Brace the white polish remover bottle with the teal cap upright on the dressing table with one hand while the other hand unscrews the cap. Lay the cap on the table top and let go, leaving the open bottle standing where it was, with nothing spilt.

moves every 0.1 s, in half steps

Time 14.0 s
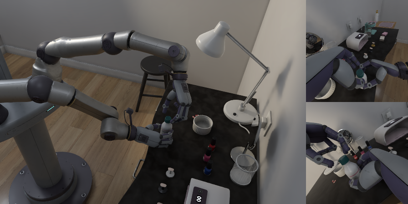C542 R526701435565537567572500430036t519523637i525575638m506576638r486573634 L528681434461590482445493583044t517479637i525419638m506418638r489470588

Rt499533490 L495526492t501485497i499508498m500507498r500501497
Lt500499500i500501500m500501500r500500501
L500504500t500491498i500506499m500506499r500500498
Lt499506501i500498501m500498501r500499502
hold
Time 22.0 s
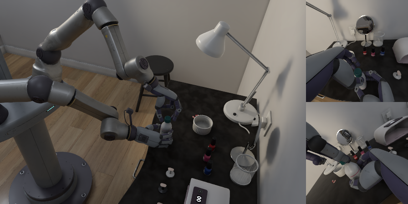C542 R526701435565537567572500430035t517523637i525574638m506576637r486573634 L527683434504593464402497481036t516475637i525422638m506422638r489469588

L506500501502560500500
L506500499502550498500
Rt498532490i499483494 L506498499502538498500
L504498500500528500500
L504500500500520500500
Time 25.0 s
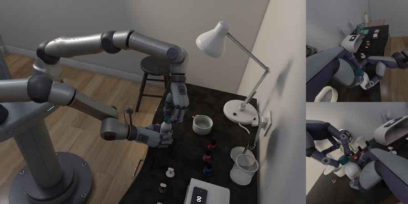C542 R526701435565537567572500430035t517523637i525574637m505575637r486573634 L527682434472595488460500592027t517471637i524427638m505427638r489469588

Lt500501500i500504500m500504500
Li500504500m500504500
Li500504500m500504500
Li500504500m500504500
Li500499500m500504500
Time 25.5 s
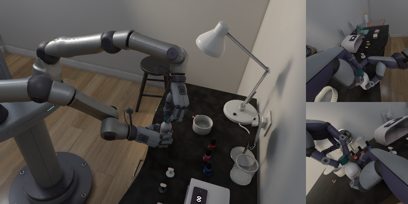C542 R526701435565537567572500430035t516523637i524574637m505575637r486573634 L527682434472595487460500592024t516473637i524431638m506433638r489469588

Lm500504500
Lt500498500i500501500m500499500
Lt501492499i500505499m500502499r500500499
Lt501489498i499507499m500504498r500502495
L500502500500498500500t501489497m500505497
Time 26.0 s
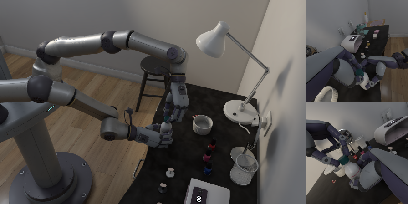C542 R526701435565537567572500430035t516523637i524574637m506575637r486573634 L527682434472595487460500592021t517471637i524432638m505434638r489470585

L500502500500492500500t501488497i499507498m500506497r500501495
L500502502500482500500t501486496i499508497m500507497r500501495
L500500502500466500500r500501495
L498500502500450500500i499508497r500501495
L496500504500444498500t502484496i499509497r500501495
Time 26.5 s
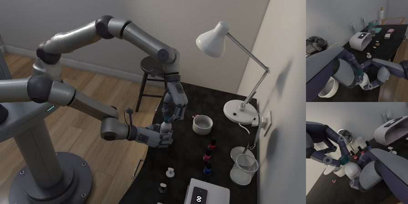C542 R526701435565537567572500430035t516523637i524574637m505575637r486573634 L527682434476595479434500575020t516470636i524433638m506435637r489472577

L498500504502444498500t502482495m500508496r500501495
L498500502502452498500t503480495i499511497m500509496r500500495
L498500500500462498500r500500496
Rt501533490i500485496m500488495r499496499 L498500500500470500500
L500500498500476500500i499511496
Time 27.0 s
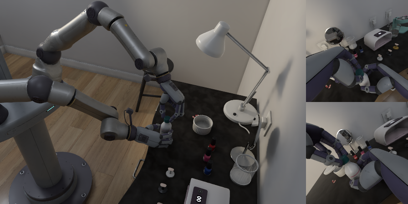C542 R526701435565537567572500430035t516523637i525574638m506575637r486573634 L527682434485595473412500548019t516470637i524432638m505435637r489473571

L500500500500480500500
L500500500500482500500
L500500500500484498500
L500500498500486500500
L500500498498486500500
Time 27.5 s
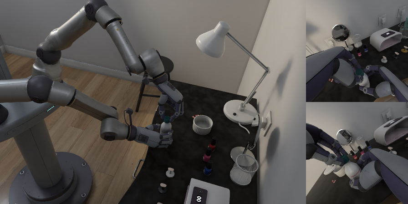C542 R526701435565537567572500430035t517523637i525574638m506575637r486573634 L527682434490595471405500531019t516470637i524432638m505435637r489473571

L498500498498484500500
L498500500498482500500
L498500498500478500500
L498500500500466500500
L498500498498454500500
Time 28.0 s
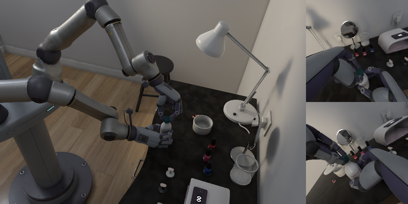C542 R526701435565537567572500430035t517523637i525574638m505576637r486573634 L527682435498595470400500508019t516470637i524432638m506435637r489473571

L500500498498444500500
L498500498500436500500
L498500498500432500500
L500498498500430500500
Rt500532490i500483495m500487495r499495499 L500498498500430500500
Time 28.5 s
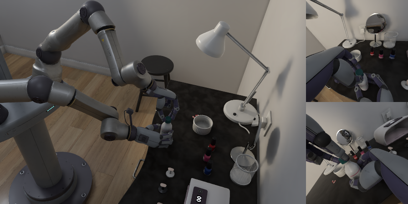C542 R526701435565537567572500430035t517524637i525575638m506576637r486573634 L527682435516595473414500449019t516470637i524433638m506435637r489473571

L498498498502430500500
L498498498502430500500
L500498496500430500500
L500498498500430500500
L500496496500434500500
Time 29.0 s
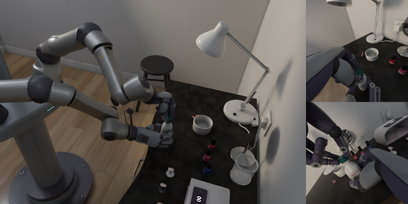C542 R526701435565537567572500430035t518524637i525575638m506576637r486573634 L527682435529595488461500408019t516470637i524433638m505436637r489473571

L500496496500444500500
L498500496502454500500t503480494m500507497
L500502498502468500500
L498502498500480500500
Rt498531491i499482495r499495499 L498500500
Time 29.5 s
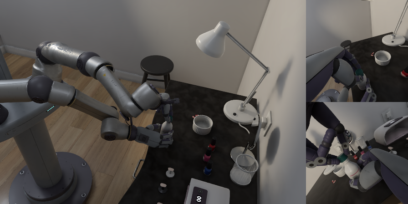C542 R526701435565537567572500430035t518524637i525575638m505576637r486573634 L526682434531595498492500400019t516470637i524433638m506435637r489473571

L500496500
hold
L500498500
hold
hold
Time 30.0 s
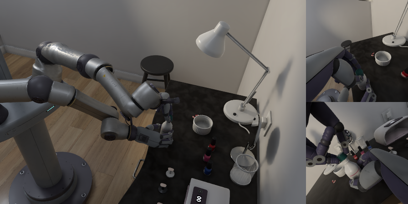C542 R526701435565537567572500430035t518523637i525575638m505576637r486573634 L526681434531595498492500400019t516470637i524433638m506436637r489473571

L500488500
L502476502500504502500
L503476510
Rt498532490i500484495r499495499 L506482520500504500500
L509484531500508500500
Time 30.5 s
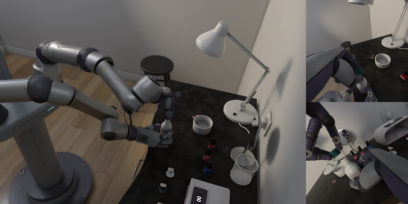C542 R526701435565537567572500430035t517523637i525574638m505575637r486573634 L527676437531595497488500401019t517470637i524432638m506436637r489473571

L510488543500512500500
L513498557502516500500
L517508569502520500500
L517522575502522500500
L517536571504524500500
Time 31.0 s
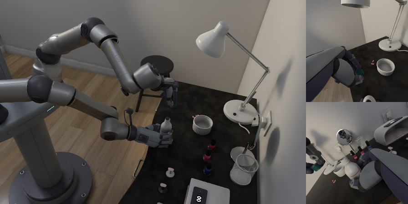C542 R526701435565537567572500430035t517523637i525574638m505575637r486573634 L532678454531595493472503404019t517470637i524432638m506436637r489473571

L514556559504524500500
L511568549502524500500
L507576533502524500500
L506580522502522500500
L503586512502522500500
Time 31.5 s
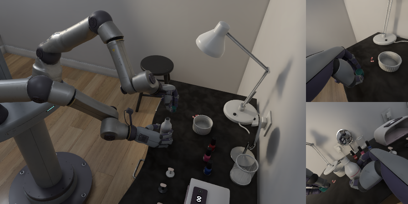C542 R526701435565537567572500430035t517523637i525574638m505575637r486573634 L535697465530595489451506413019t517470637i524432638m506436637r489473571

L501584506502520500500
L498564500
L498544498
L500522500
Ri500484495r499495498
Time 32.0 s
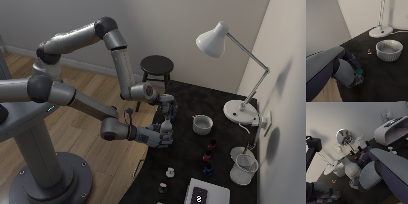C542 R526701435565537567572500430035t517523637i525574638m506575637r486573634 L534710465529595488446506416019t517470637i524432638m505436637r489473571

hold
hold
Ri500484495r499496499 L500502500
Ri500484495r499496499 L500506500
Ri500484495r499496499 L502508500
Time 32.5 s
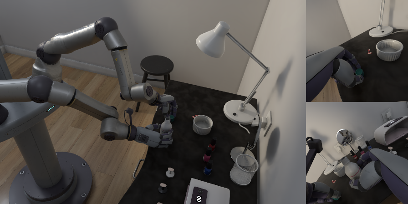C542 R526701435565537567572500430035t517523637i525574638m505575637r486573633 L534711465529595488446506416019t517470637i524432638m505436637r489473571

Ri500484495r499496499 L502508500
Ri500484495r499496499 L500506500
Ri500484495r499496499 L500506500
Ri500484496r499496499 L500508500500502500500
Ri500484496r499496499 L500508500
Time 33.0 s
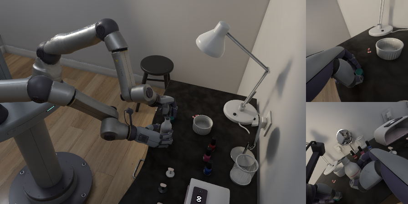C542 R526701435565537567572500430035t517523637i525574638m505575637r486573633 L534713465529595488445506417019t517469637i524432638m506436637r489473571

Ri500484495r499496499 L500506498
Ri500484495r499496499 L500508498
R500500500500500500500i500484495r499496499 L500500500
Ri500484495r499496499
Ri500484495r499496499
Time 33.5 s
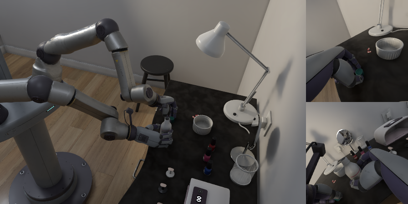C542 R526700435565537567572500430035t516523637i524574638m506576637r486573634 L534713465529595488445506417019t517469637i524432638m505436637r489473571

Ri500485496r499495499 Lt501481494i499512496m500506498
Rt501532491i500485496r499495499
Ri500485496r499495499
Rt500521495i500490497m500491497r499497499 Lt500487497i499508498m500504499
Rt500505499i500498499m500498499r500499500 Lt500497499i500502499m500501499
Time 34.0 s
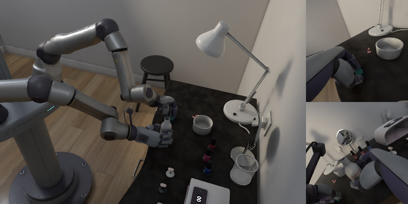C542 R526700435565537567572500430036t516522637i525574638m505576637r486574634 L534713465529595488445506417020t516469636i524432638m505435638r489473571

Rt500499500i500501500m500501500r500501500 Lt500501500i500499500m500499500
Rt500499500i500501500m500501500r500502500 Lt500501500i500499500
Rt499500500i500502500m500502500r500502500 Lt500502500i500498500m500498500
Rt499500500i500502500m500502500r500503500 Lt500502500i500498500m500497500
Rt500497500i501509500m500507500r499509500 Lt500506500i501492500m500490500r500500505
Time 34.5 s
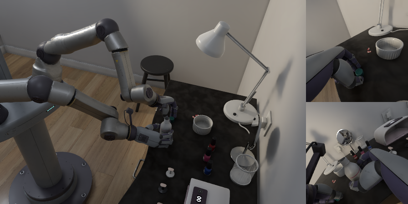C542 R526701435565537567572500430044t516518637i525578638m505580638r486577634 L534713465529595488445506417026t516473637i524429638m506432637r489473571

Rt500491499i501513500m500513500r499513500 Lt500509500i501489500m500486500r500499510
Rt501488499i501514500m500514500r499514500 Lt500506500r500499510
Rt501493500m500508500r499510500 Lt500502500m500494500r500498510
Rm500503500 Lr500498508
hold
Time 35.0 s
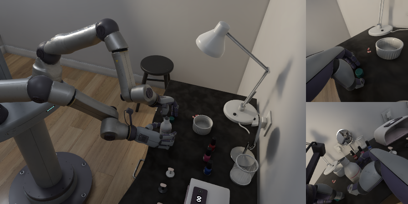C542 R526701435565537567572500430068t517508637i526593638m505593638r484594634 L534713465529595488445506417044t516479637i525418638m505419638r489470586

R496498496t500501500 L498494500r500499503
R482490484 L494478501
R465480469 L488460503r500499501
R450470459 L477446508
R441466453 L467440513
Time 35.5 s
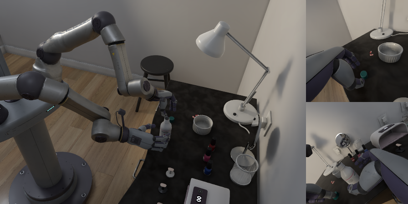C542 R517696427565537566571500430068t517509637i526593638m505593638r484594634 L531704466529595488445506417044t516479637i525418638m505418638r489469588

R435464454 L461442516
R432462458 L458446518
R430460462 L452450519
R435464468 L451456517
R448472477 L461466514
